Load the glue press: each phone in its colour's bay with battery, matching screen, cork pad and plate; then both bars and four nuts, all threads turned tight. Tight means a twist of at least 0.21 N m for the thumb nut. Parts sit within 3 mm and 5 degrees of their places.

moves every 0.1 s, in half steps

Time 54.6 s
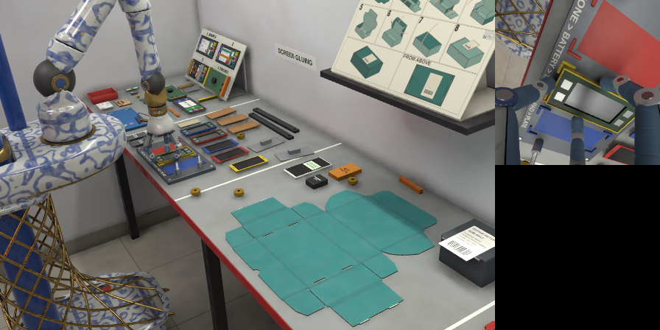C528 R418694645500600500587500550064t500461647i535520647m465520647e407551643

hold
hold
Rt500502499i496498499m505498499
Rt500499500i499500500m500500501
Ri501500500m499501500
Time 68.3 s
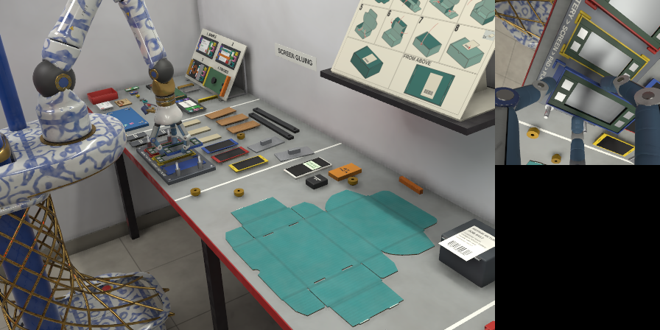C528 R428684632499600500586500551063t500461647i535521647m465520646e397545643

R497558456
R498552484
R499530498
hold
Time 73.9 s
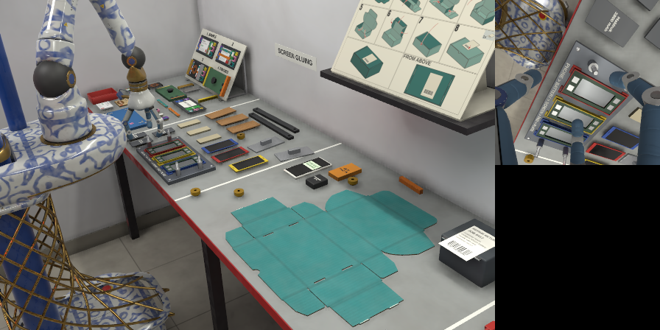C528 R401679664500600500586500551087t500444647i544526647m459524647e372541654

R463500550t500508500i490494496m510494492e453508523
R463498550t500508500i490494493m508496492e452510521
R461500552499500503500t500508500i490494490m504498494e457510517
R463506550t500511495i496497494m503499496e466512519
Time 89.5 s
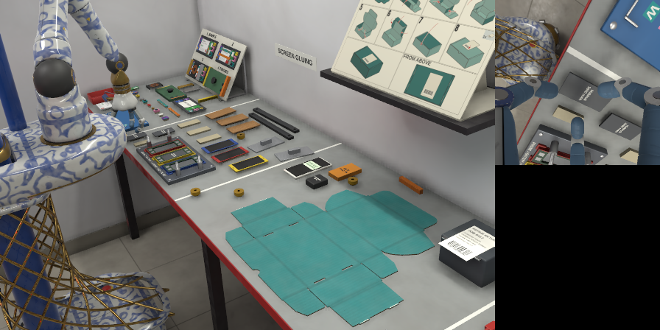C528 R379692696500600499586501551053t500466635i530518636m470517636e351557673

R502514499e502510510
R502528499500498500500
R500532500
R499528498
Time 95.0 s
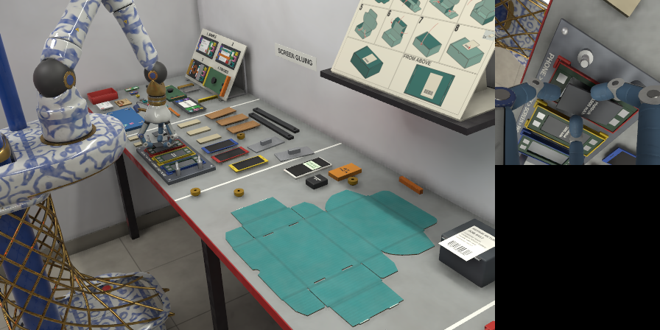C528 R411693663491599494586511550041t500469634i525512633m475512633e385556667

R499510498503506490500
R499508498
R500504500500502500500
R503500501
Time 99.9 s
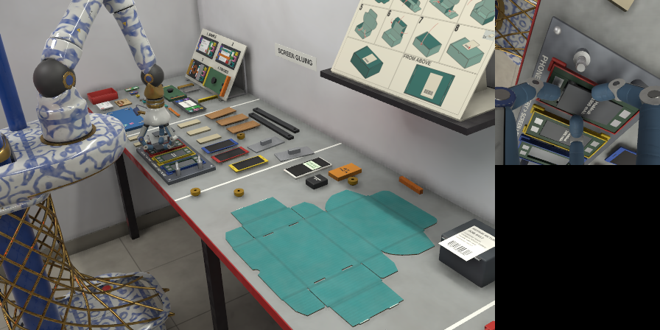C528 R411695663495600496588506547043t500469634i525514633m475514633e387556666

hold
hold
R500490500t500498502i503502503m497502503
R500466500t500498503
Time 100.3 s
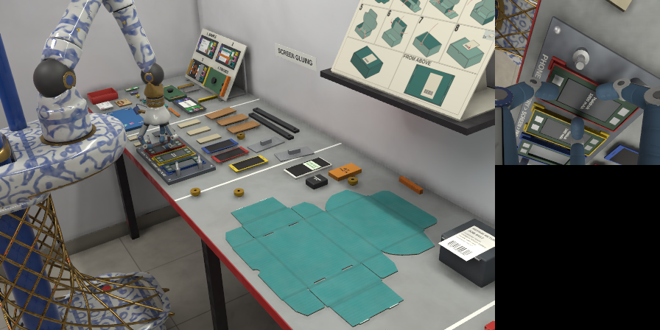C528 R411693663495600496588506547051t500466634i529517634m471517634e386555666

R496444508i502501503m498501503
R493430532500498500500e424466489
R489434559501498497500e418474498
R484460585501498497500e432494512
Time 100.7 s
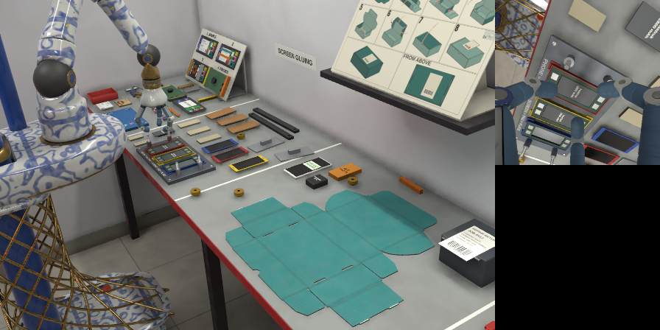C528 R409680672496600497588505548054t500465636i530518636m470517636e372548664

R482486602501496497500e448516527
R481498607503496497500e456526533
R479508601503496497500
R483532589503498497500
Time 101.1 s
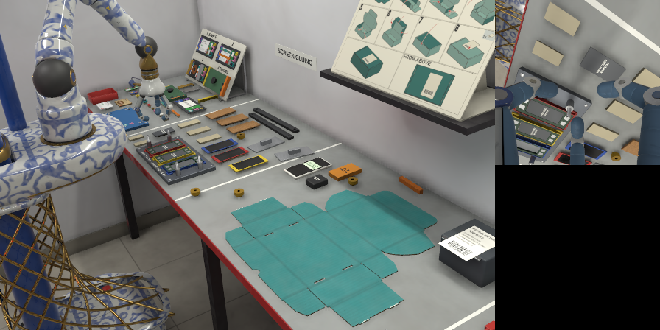C528 R405681695499600497586503550053t500465636i530518636m470517636e362553671

R487552571504498499500
R493558539504498499500
R498550511
R500528500
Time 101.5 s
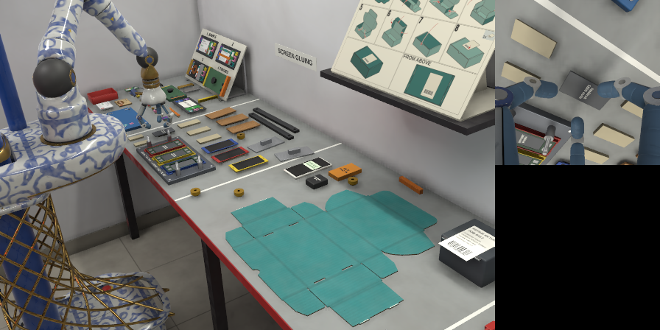C528 R404692702499600499586501551053t500465636i530518636m470517636e363563679

hold
hold
hold
R502516499
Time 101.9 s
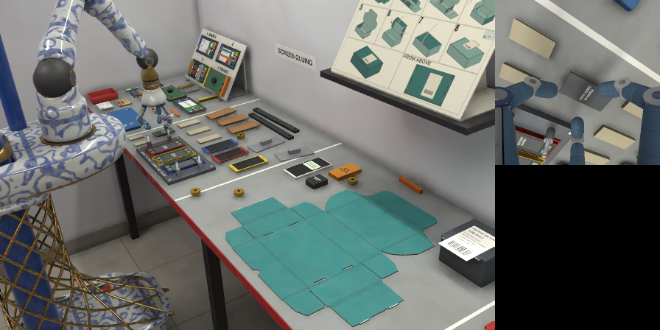C528 R404692702499600499586501551053t500465636i530518636m470517636e364563679

R500530500
R501532502
R500526500
R500514500
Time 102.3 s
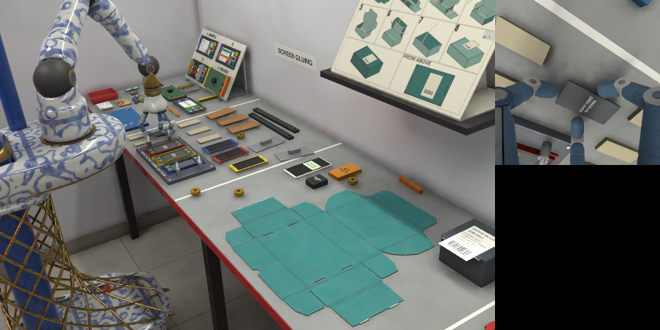C528 R404699702499600499586501551053t500465636i530518636m470517636e366567681

hold
hold
Rt500503498i498499497m502499497
Rt500510496i493496496m507496496
R500502500t500513497i490494497m510494497
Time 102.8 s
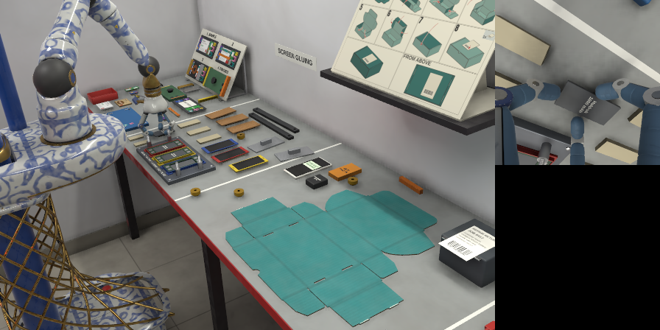C528 R404699702499600499586501551048t500469634i528516634m472516634e367568681

Rt500509499i491494499m510494499
Rt500501501
Rt500492502i496499497m504499497
Rt500494501i495499496m505499496
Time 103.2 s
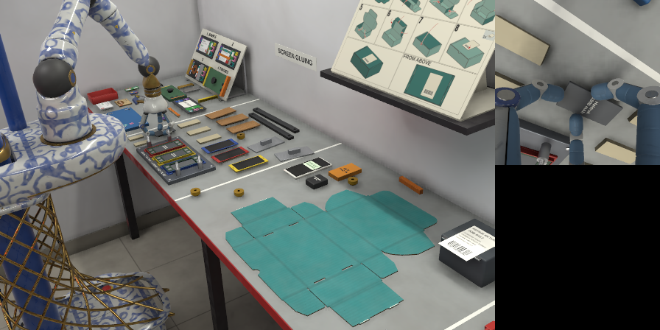C528 R404699702499600499586501551040t500472635i525512634m475512634e367568681

Ri495499496
Rm505499497
hold
hold
hold
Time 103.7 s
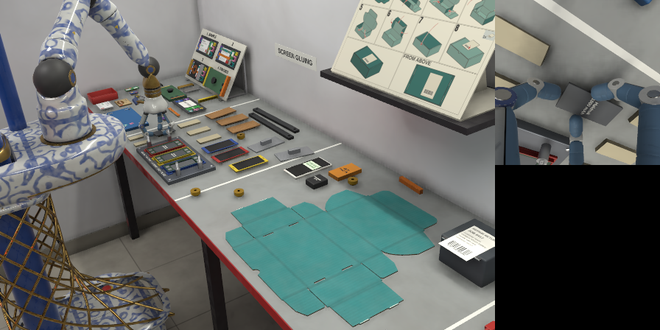C528 R404699702499600499586501551041t500469635i525512633m475512633e367568681

R499484498
R499464498
R501444497e475466479
R504430492e475458471
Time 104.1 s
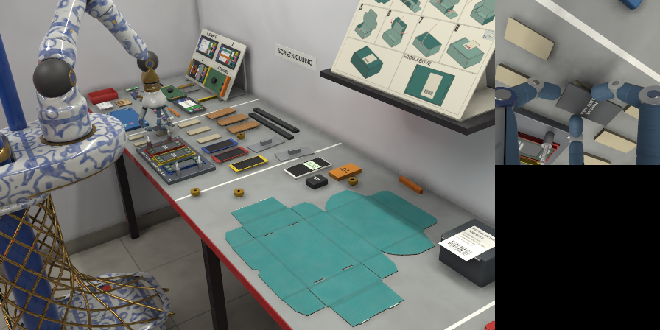C528 R404692702499600499586501551041t500469635i525512633m475512633e364563679

R514426467499500503500e488450462
R524436436
R533464414497500503500
R537488402495500504500
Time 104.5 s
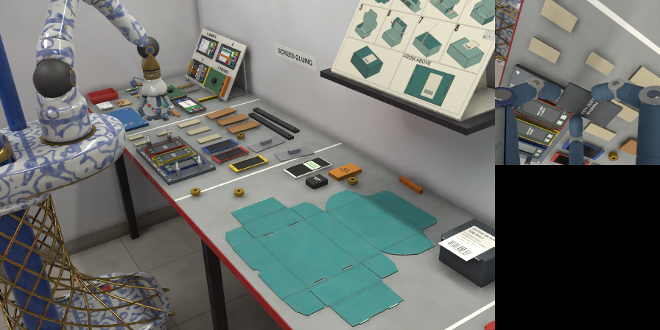C528 R408679690498600499586502551041t500469635i525512633m475512633e365552669

R539498397495500504500
R537500397498500505500
R537500397498500505500e552490473
R539500395495500504500
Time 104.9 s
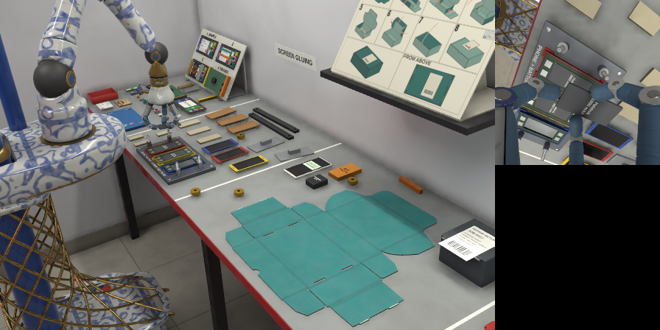C528 R417679667494600498586506551041t500469635i525512633m475512633e377548662

R539500395495500504500
R539500395497500503500
R537504397497500503500
R535510402497500503500e558512477
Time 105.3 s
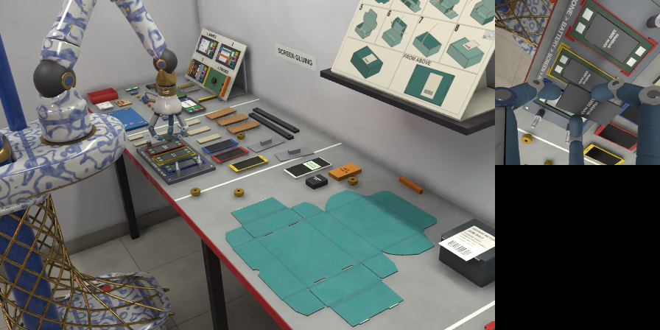C528 R425680644491600496585510551041t500469635i525512633m475512633e390547654

R530532419497500503500e565526487
R523554441496500501500
R512558468
R503548490
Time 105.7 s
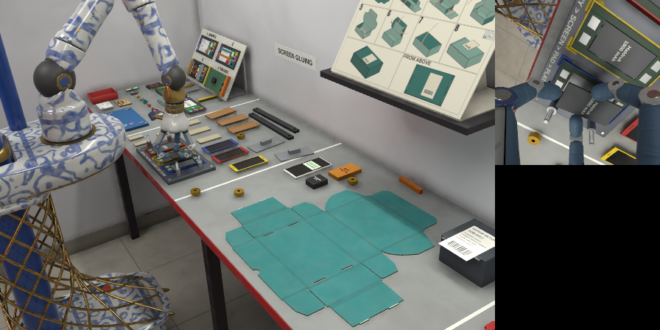C528 R430689630489599494585512551041t500469635i525512633m475512633e404554651

R499526498500500500500
hold
hold
hold
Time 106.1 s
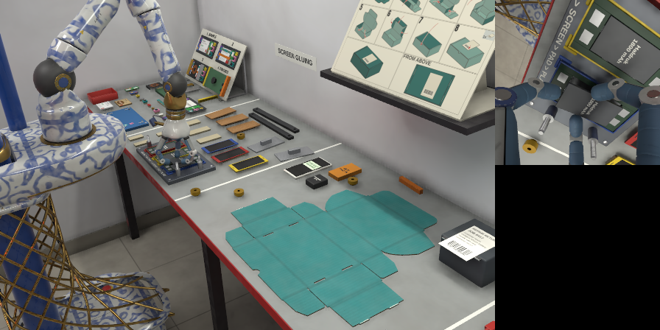C528 R430693630489599494585512551041t500469635i525512633m475512633e407557651

hold
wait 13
R500506500501502496500
R500510500502504493500
R500510500
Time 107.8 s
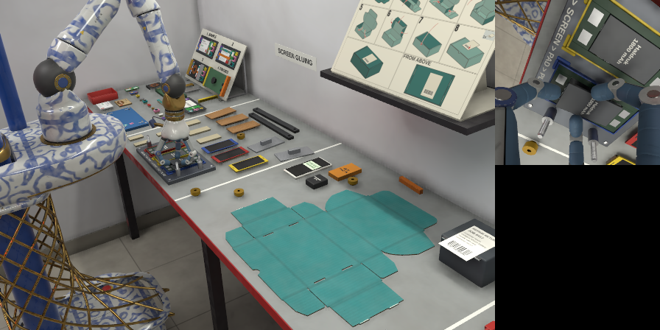C528 R430694630492600495586510550041t500469635i525512633m475512633e408556649

R500508500
R502504499
R503500501
R503500501
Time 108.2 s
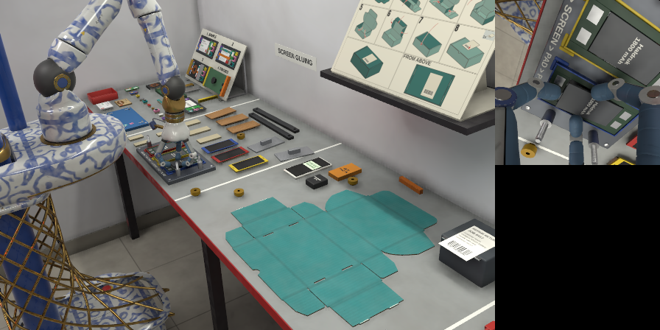C528 R430695630492600495587509549041t500469635i525512633m475512633e409557649

R503500501
hold
hold
hold
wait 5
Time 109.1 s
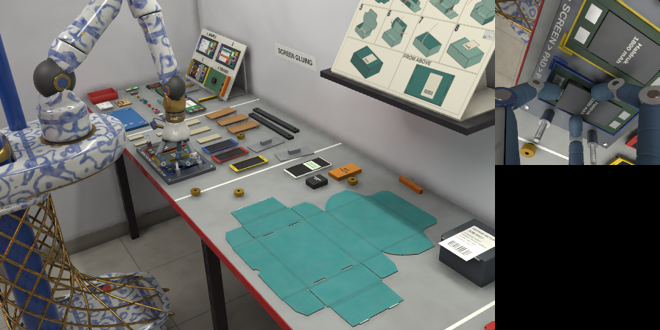C528 R431695631492600495586509549041t500469635i525512633m475512633e409557649

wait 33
Rt500500499i496500498m504500498
Rt500499499i498502499m502502499
Ri502504500m498504500
Rt500498499i503504500m497504500
Ri503503500m497503500
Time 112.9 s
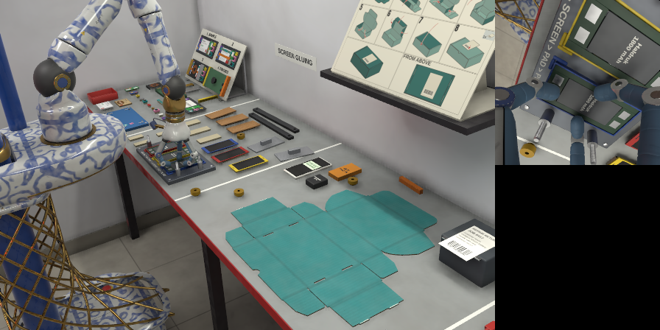C528 R431695631492600495586509549046t500468633i527515633m473515633e409557649

hold
R500490500
R500472500
R502452499
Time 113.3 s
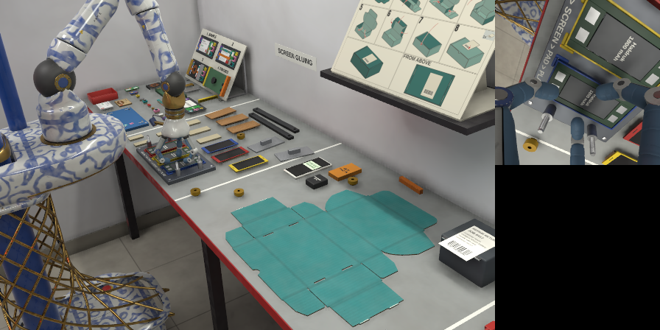C528 R431691631492600495586509549049t500467633i528516633m472516633e407555649

R510434498
R525436499
R544456499
R546478498e502508510
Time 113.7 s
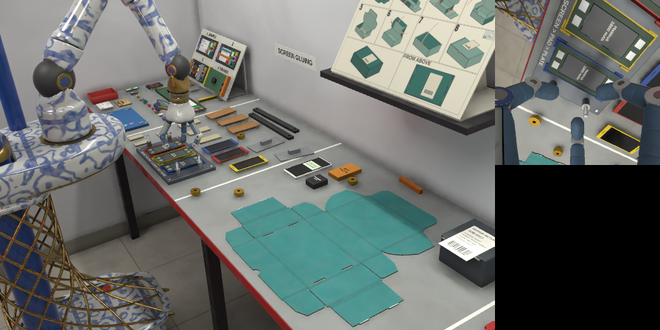C528 R438679630492600495587509549049t500467633i528516633m472516633e399549649

R525492498
hold
R500500500
hold
hold
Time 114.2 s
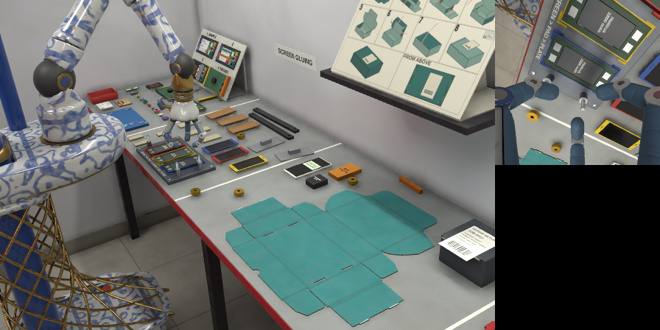C528 R439679630492600495586509549049t500467633i528516633m472516633e400551650

hold
Rt500496505i504503505m496502505
Rt500484511i517510513m483510513
Rt500465515i532518515m468518515
Rt500457509i537521509m463521509
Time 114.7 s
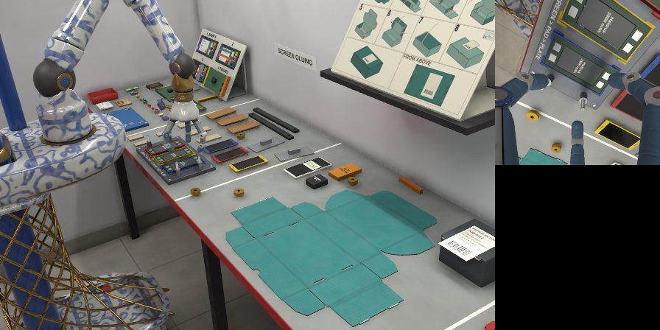C528 R439679630492600495586509549100t500443647i551529648m449529647e400551650

Rt500468502i526515502m474515502
Rt500483498i514508498m486508498
hold
Ri502501499
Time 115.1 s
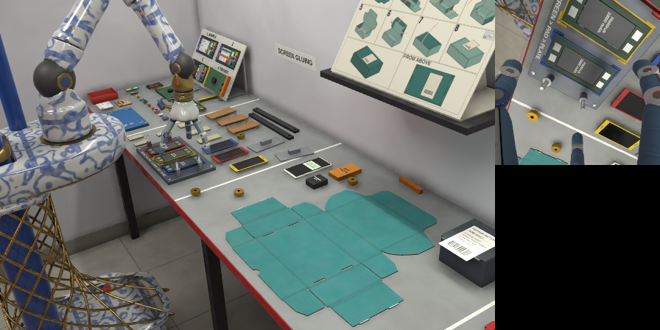C528 R439679630492600495586509549142t500418647i571541647m429541647e400551650

R502500499t500504500i499499500m502499500
R521500499t500513500i493496500m507496500
R542500498501500497500i490494500m510494500
R554500496t500510499i491495499m510495499
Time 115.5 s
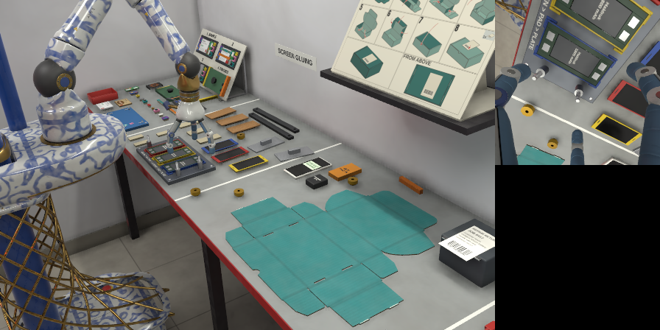C528 R445679630493600495587508549126t500430647i563536647m438536647e402552650

R554500497501500497500t500506499i491495499m509495499
R556500497t500505500i490495500m510495500
R558500496503500497500t500505500i489494500m511494500
R558498496502500495500t500505500i489494500m511494500
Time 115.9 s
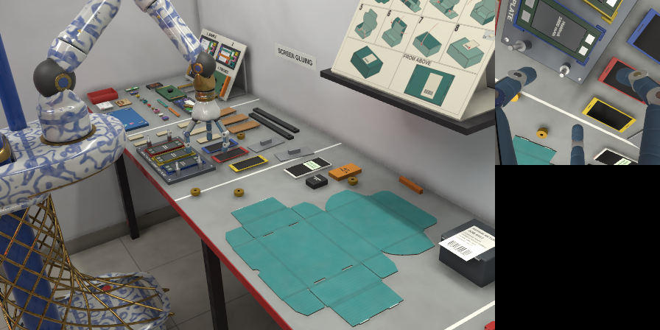C528 R458679629494600497587506549104t500437647i551530647m449529647e408557649

R556498497502500495500t500507500i490494500m510494500
R555500499t500507500i490494500m510494500e525524498
R556502497503500497500t500508500i496497500m504497500e525526499
R556504497502500495500t500508500i496497500m504497500
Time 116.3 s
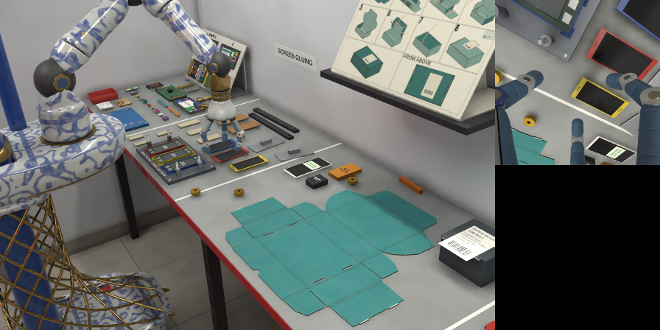C528 R471679629497600498587504550084t500446647i542524647m459524646e414562649

R554510497502500495500t500509500i497498500m503498500
R545524496t500509500
R537538497501500497500t500501500i495497500m505497500
R523544500t500501500i499499500m501500500
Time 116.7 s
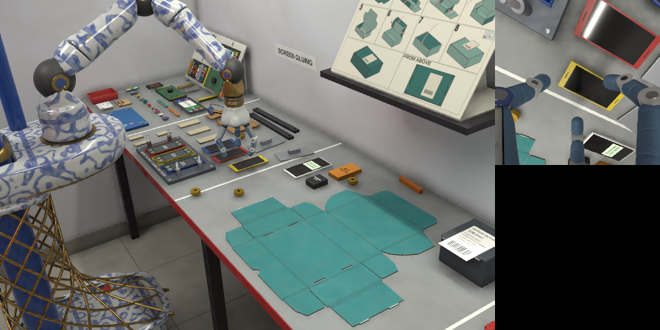C528 R480686628498600499587502550073t500453647i538522647m462521647e421570647

R509544501501500497500t500502500i498499500m502499500
R502528499t500507499i495497499m505497499
Rt500501500i500501500m499500500
Rt500501500m498501500
